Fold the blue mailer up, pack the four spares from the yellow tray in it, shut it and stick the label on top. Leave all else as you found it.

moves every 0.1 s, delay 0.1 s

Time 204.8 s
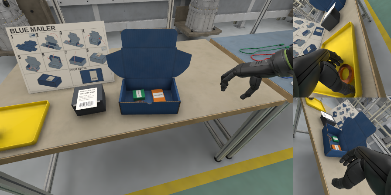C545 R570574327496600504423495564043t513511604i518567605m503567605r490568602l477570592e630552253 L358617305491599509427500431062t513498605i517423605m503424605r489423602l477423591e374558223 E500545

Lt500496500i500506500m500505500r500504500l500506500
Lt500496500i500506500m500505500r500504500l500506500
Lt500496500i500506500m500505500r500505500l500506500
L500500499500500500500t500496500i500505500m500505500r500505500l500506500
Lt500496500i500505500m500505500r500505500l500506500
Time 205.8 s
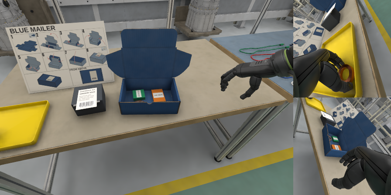C545 R570574327496600504423495564043t513511604i518567605m503567605r490568602l477570592e630552253 L358617305492599509427500431046t513492605i517434605m503434605r489437603l477444591e374558223 E500545

Lt502476496i500510499m500506499l500494500
Lt501479496
Lt501479496i500513498m500509498r500502500l500502500
hold
Lm501510498
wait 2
L500486499
L502472500
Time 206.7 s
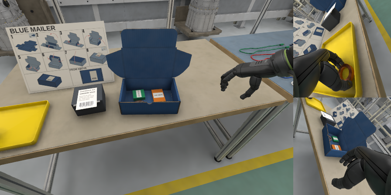C545 R570574327496600504423495564043t513511604i518567605m503567605r490568602l477570592e630552253 L357617305492599509427500431042t513488604i517434605m503434605r489441602l477439591e374558223 E500545

L509454502500501500500t500482497i500511498m500508498e501502496
L519446504500502500500t500485498i500510499
L539452510500505500500t501483497
L557464515500507500500t501480496i499511498
L573476520500509500500t501478496i499512498m500509498
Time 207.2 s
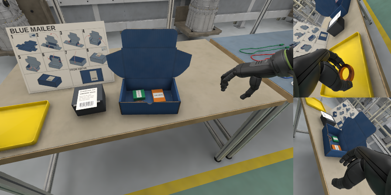C545 R570574327496600504423495564043t513511604i518567605m503567605r490568602l477570592e630552253 L362603307492599509426500433042t513488605i518434605m503434605r489441602l477439591e374559221 E500545

L580483521500510500500
L584487522500510499500
L585488521500511499500
L585489522501511499500
L585489522501511499500
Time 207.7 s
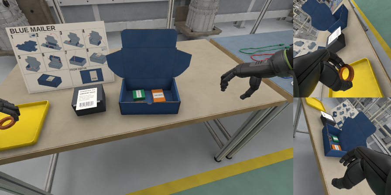C545 R570574327496600504423495564043t513511604i518567605m503567605r490568602l477570592e630552253 L391595315492599509418499442042t513488605i517434605m503434605r489441602l477439591e374557226 E500545

L585489522501511499500
L585489522500510499500
L584490521500510499500
L582491521500509499500e512490559
L579493520500509499500e515489560
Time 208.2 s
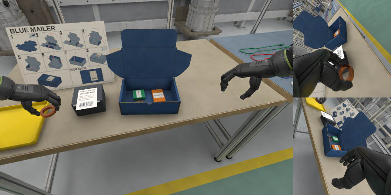C545 R570574327496600504423495564043t513511604i518567605m503567605r490568602l477570592e630552253 L423591324493599510411499454042t513488605i517434605m503434605r489441602l477439591e374555244 E500545

L576494519501508499500e519487559
L573496519501507499500
L571498518501506499500
L570499518500505499500
L569500518500505499500
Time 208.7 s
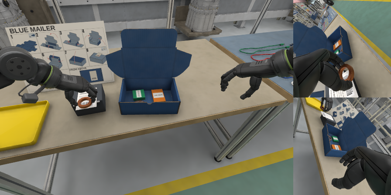C545 R570574327496600504423495564043t513511604i518567605m503567605r490568602l477570592e630552253 L451589332495599511407499463042t513488605i517434605m503434605r489441602l477439591e381550266 E500545

L569500518500504499500
L569500518501504499500e543492551
L569500518501504499500e546493548
L569500517501505499500e550492545
L568500518501505499500e553495542
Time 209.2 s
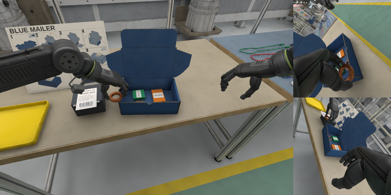C545 R570574327496600504423495564043t513511604i518567605m503567605r490568602l477570592e630552252 L477590339496599511405499469042t513488605i517434605m503434605r489441602l477439591e396548286 E500545

L568500518501505499500e557495539
L568500518501504499500
L567502517501504499500
L561510515501504499500
L551519513
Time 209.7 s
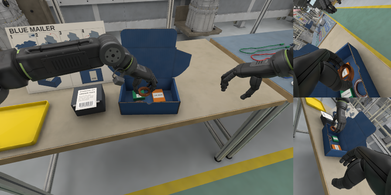C545 R570574327496600504423495564043t513511604i518567605m503567605r490568602l477570592e629552252 L503590346497599511403500475042t513488605i517434605m503434605r489441602l477439591e416546301 E500545

L535531509
L519541505501501500500e521519508
L507546502
L502547500
L500542499
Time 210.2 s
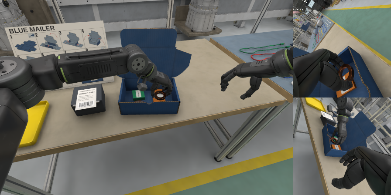C545 R570574327496600504423494564043t513511604i518567605m503567605r490568602l477570592e629552252 L517601350497599512403500477042t513488605i517434605m503434605r489441602l477439591e429551307 E500545

L500535499
L499528499
L499521499
L499514498
hold
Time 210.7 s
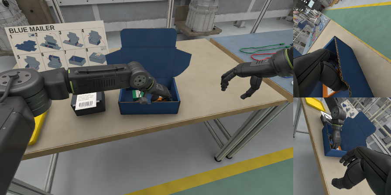C545 R570574327496600504423494564043t513511604i518567605m503567605r490568602l477570592e629552252 L517614350497599512403500477042t513488605i517434605m503434605r489441602l477439591e430558307 E500545

hold
hold
hold
L499499499500500500500
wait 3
L499499499500500500500
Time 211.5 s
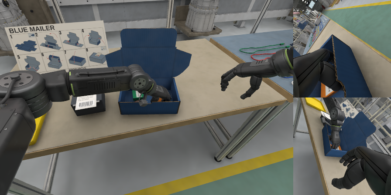C545 R570574327496600504423494564043t513511604i518567605m503567605r490568602l477570592e629552252 L517616350497599513403500477042t513488605i517434605m503434605r489441602l477439591e430559307 E500545

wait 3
R490495503505504503500 L499501499t501484498i500509499m501506499
R482490508510507506500 L498502499499500500500t500495500i500503500m500502500
R474486512514510508500 Lt500501500i500499500m500499500l500499500
R471485514516511509500 L498499499t500501500i500499500m500499500r500498500l500498500
R470484514517511510500 L499489499t500501500i500498500m500498500r500497500l500497500
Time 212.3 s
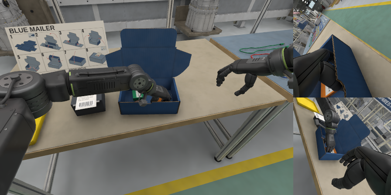C545 R565571330491599513428484568043t513511604i518567605m503567605r490568602l477570592e629552253 L517616350498599513403501477045t512490605i517433605m503433606r489441602l477439592e430559307 E500545

R470484514517511510500 L499475499t500502500i500498500m500498500r500496500l500497500
R470484514518511511500 L499456499t500506500i500494500m500494500r500491500l500492500
R469484513518511511500 L499442497t500506500i500494500m500493500r500486500l500487500
R469484513518511511500 L499434492e497468498
R468485513517510510500 L498433484e495464496
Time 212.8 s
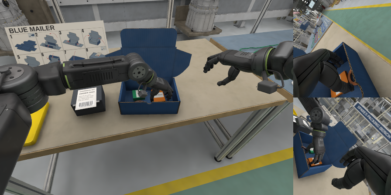C545 R553565337482591537443460572043t513511604i518567605m503568605r490568602l477570592e629552255 L517603350497599512403500477057t512496605i518427606m503427606r489428602l477426592e429555307 E500545

R468485514517510510500 L495442466500499499500e484464491
R468485514517511510500 L486456451500496498500e470469485
R468485514518511511500 L464473455501489494500e449482476
R468484514518511511500 L441488469502481489500t500499500e431496465
R468484514518511511500 L423498486502475486500e420509454
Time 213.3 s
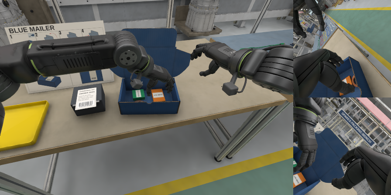C545 R542560343478578558460438568043t513511604i518567605m503568605r490568602l477570592e625553264 L511584338500599514404504471059t512497605i518426605m503425606r489424602l477424591e421542303 E500545

R468484515518511511500e477513539 L414502495502472484500e419517444
R468485515518511511500e473514541 L412504499503471483500e424522436
R469485514518512510500 L412505500503471483500e433524431
R469485514518512510500 L412505500503471484500e441523426
R471486514517511510500 L415505500503472485500e451522426
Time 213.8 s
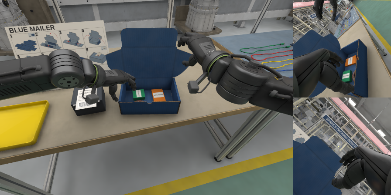C545 R530553350479560577479420556043t513511604i518567605m503568605r490568602l477570592e617558278 L481585336515597521424525440058t512496605i518426605m503425606r489424602l477424591e392547282 E500545

R479490510513508508500 L437504499502479489500e468516444
R488494505 L463503499e483509467
Le494503487
R500499500
hold
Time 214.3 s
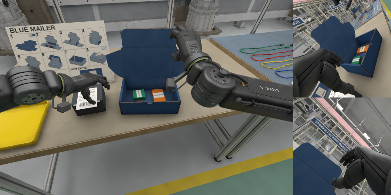C545 R524550354481547586490412546043t513511604i518567605m503568605r490568602l477570592e608562289 L462586337521594527442534426058t512496605i518426605m503425606r489424602l477424591e379553262 E500545

hold
B500499500
B502494503
B505486506
B506483507
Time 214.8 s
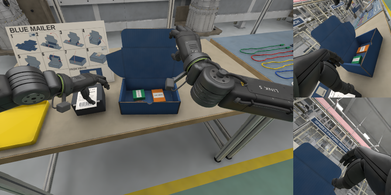C545 R524550354481547586490412546043t513511604i518567605m503568605r490568602l477570592e608563289 L462586337521594527442534426058t512496605i518426605m503425606r489424602l477424591e380553263 E500545

hold
hold
hold
hold
hold
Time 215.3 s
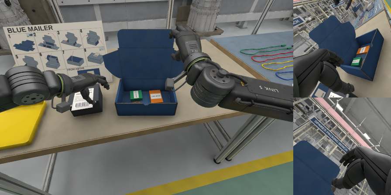C545 R524550354481547586490412546043t513511604i518567605m503568605r490568602l477570592e608563289 L462586337521594527442534426058t512496605i518426605m503425606r489424602l477424591e380553262 E500545

hold
hold
hold
hold
R491500509t500495500i500505500m500505500r500505500l500505500 L514515503t500503500i500497500m500498500r500498500l499497499
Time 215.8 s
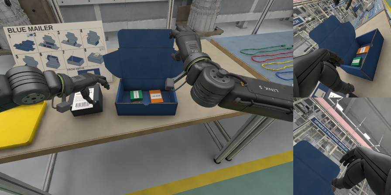C545 R523550354481547586490412546043t513511604i518567605m503568605r490568602l477570592e608563289 L461586337521594527442534426058t512496605i518426605m503425606r489424602l477424591e379553262 E500545

R483500520t500489500i500511500m500511500r500511500l500509498 L526530507
R475501530t500484500i500515500m500515500r500514500l500512496 L528541508t500502500
R472502534t500483499i500513500m500517500r500514500l500509496 L520541506
R471501533501499500500i500509499l500507497e468501522 L511533501
R471501532t500494499i500506499r500507500l499506497e469501520 L505523498
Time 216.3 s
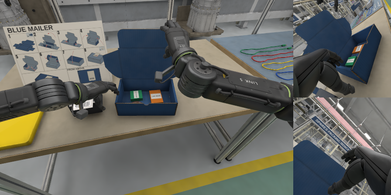C545 R516550362481547586490412546079t513493604i518585606m503586605r490584602l477582589e601564294 L469598339521594526442534426063t512499605i518423606m503423606r489423602l476421590e383556269 E500545

R473502530r500505500l499505497e470501518 L502513498
R476506527r500503500e473503515
R483511520 L500505500m501501500
R490515511
R496516500
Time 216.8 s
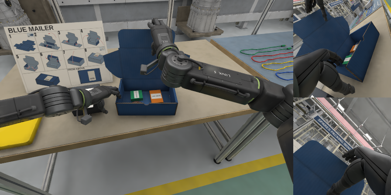C545 R507553374481546586489411545080t513490603i518589604m503589605r490590602l477585587e590564301 L469601339521594528442535426064t512499605i518423606m503421604r489423602l476421590e383559271 E500545

R499515490
R500512481 Lm500503502
R501510476
R501511473498500500500i500495502
R501514473495500499500i500493503e507503496 Lm500504501
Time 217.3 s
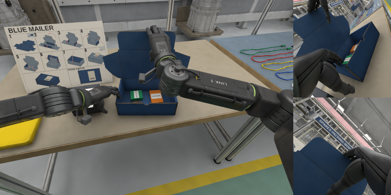C545 R506557369481545587490411544080t513490603i518595602m503591605r489592602l477586587e590568301 L469601340522593528443535426064t512499605i518423606m503421605r489423602l476421590e383560271 E500545

R501518474492500499500i500491504r500498500l499503499e508502496
R502521476490500498500i500489504m500497501r500497501e508502496
R504524480490500498500i500486505m501495501r500495501e506502496 Lm501505501
R505526484489500498500i500483507
R505528487487500497500i499480508m500493502r500492502l499499501 Lm501506501
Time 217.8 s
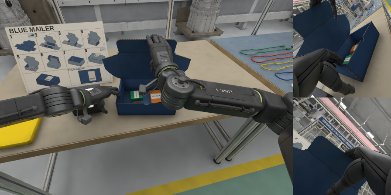C545 R507561359481551584488414550080t513489603i518599599m504593604r490594600l477590584e593569300 L469602340522593528443536426064t512499605i518423606m503420605r489423602l476421590e383560272 E500545

R504528489485500497500i499479507r500493502
R503526490485500497500i498483505r500499501l500499501 Lm501506501
R503525493487500497500m500501500r500502500 Lm500506501
R502526498489500498500i499496501m500503499
R502526503491500498500i499498500r500502499
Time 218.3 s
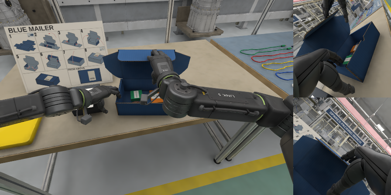C545 R508571354483565574485424563080t513490603i518581607m503587606r490589603l476589585e594570298 L469601340522593528443536426064t512499605i518423606m504422605r489423602l476421590e383559271 E500545

R502526509i498500500r500501500
R502525512i498501500e498506499 Lm500507501
R501519511i498502499
R501512507i499503499m500497501
Ri500504499m500495501
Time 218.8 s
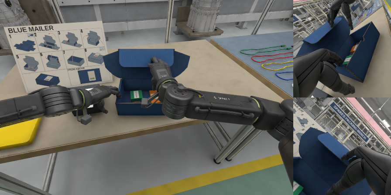C545 R508580357484569570484428567080t513489603i516582606m504594604r490590602l476588585e594573298 L469601340522593528442536426064t512499605i518423606m503422605r489423602l476421590e383560271 E500545

Ri501506498m500494502
Ri501506498m500493502
Rm500492502
Ri501504499m500491502
hold
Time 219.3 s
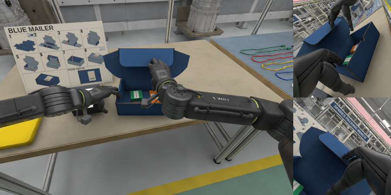C545 R508581357484569570484428567080t513489603i517586605m504592605r490590602l476588585e594573298 L469601340522593528442536426064t512499605i518423606m503422605r489423602l476421590e383560271 E500545

R504499495t500505501i500496500m500492500r500495500l500496502 Lm501507501
R512493483t500510501i500489501m500489500r500490500l500492504
R524487475t500508501i500494500m499489500r500489500l500492504
R540481475499500500500t500506500i500496500m499494500r500496500
R555478483t500501500i500501500m499500500r500497500e550481464 Lm500508501
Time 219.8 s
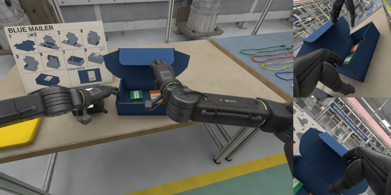C545 R512579352484570570484428568068t513498605i518579605m503580605r490580602l476581589e597573296 L469601340522593528443536426064t512499605i518423606m504422605r489423602l476421590e383559271 E500545

R566476495499499500500t500506500i500496500m500499500e557475453
R574475504500498500500t500502500i500499500m500498500r500499500e558473443
R577475510500498500500t500506500i500498500r500499500e552474439
R577478516500498500500t500499500
R571483525500498500500
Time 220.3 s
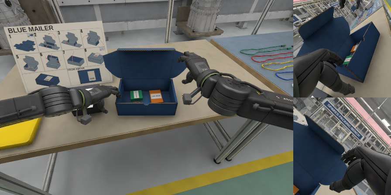C545 R537570352483570569483429568061t513504605i517577605m503578605r490578602l477579590e617564279 L469601340522593528443536426063t512499605i518423606m503423605r489423602l476421590e383560271 E500545

R560491535
R544501547
R530510555500499500500
R519516560
R510518560i500501500e481508531
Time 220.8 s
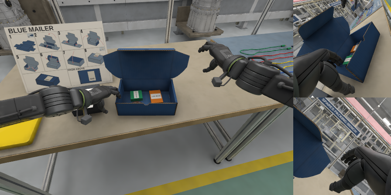C545 R557569367481570568481429568063t513502605i517577605m503578605r490578602l477579590e624561268 L469601340522593528443536426063t512499605i518423606m503423605r489423602l476421590e383560271 E500545

R502517556501500500500e477507535
R492514548501500500500
R482509536
R478504524
R482501512
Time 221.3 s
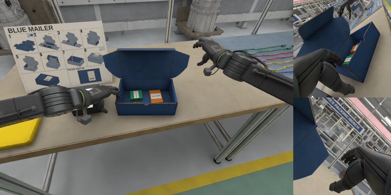C545 R556574386480570568481429568063t513502605i517578605m503578605r490578602l477579590e616563280 L469601340522593528443536426063t512499605i518423606m503423605r489423602l476421590e383559270 E500545

R489500505
hold
Lm500507500
R499500500
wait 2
R489500500
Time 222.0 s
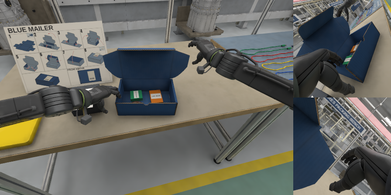C545 R553574389481570569481429568063t513502605i517578605m503578605r490578602l477579590e612564284 L469601340522593528442536426063t512499605i518423606m503423605r489423602l476421590e383559270 E500545

R479500500
R474500499
R477499497 Lm501506501
R484499492
R489500487
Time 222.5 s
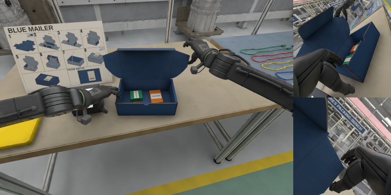C545 R546574389481570569481429568063t513502605i517578605m503578605r490578602l477579590e610565287 L469601340522593528442536426063t512499605i518423606m503423605r489423602l476421590e383559270 E500545

R491500482
R491500479
R490500478t505500500 Lm501506501
R488500477t506500500e505499495
R486500478t507500501
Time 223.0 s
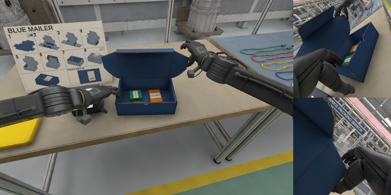C545 R543574383481570569481429567064t508501604i517578605m503578605r490578602l477579590e611567285 L469601340522593528443536426063t512499605i518423606m503423605r489423602l476421590e383559270 E500545

R484500480t508500501
R482499482t507501501
R482500485500501500500
R483500489500510500500t505502500
R489500494500517500500
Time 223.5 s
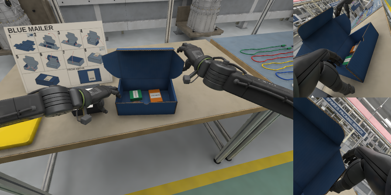C545 R538574375481570569481429567064t514500605i517578605m503578605r490578602l477579590e611567285 L469601340522593528443536426063t512499605i518423606m503423605r489423602l476421590e383559270 E500545

R510500500500509500500t503502500
R534501503499494500500t502501500 L499502499m502505502
R552505490495483498500t501501500 L496491500
R556510470490480496500t499500500e547471443 L489478502499499501500m501506501
R542517450484478493500t498499500 L470466509
